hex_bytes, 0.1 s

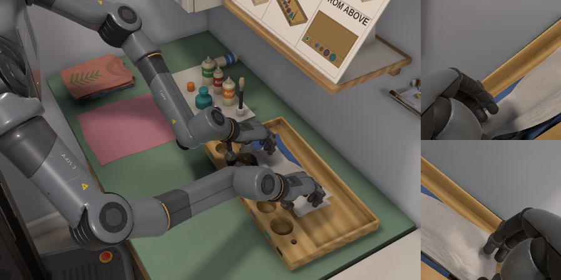R 213 947 771, 20 97 11, 86 -23 45, 33, tips 18 26 120, 26 75 124, 6 75 124, -15 75 121. L 128 944 933, 22 97 12, -86 25 -45, 34, tips 18 -25 120, 26 -75 124, 6 -75 125, -15 -75 121. Camera 991, -1 69 72, 100 1 0

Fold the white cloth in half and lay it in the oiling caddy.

7FD8167EB80080080077A80080080080080080080080080080080080080A7EC7E8800800800771800800800800800800800800800800800800
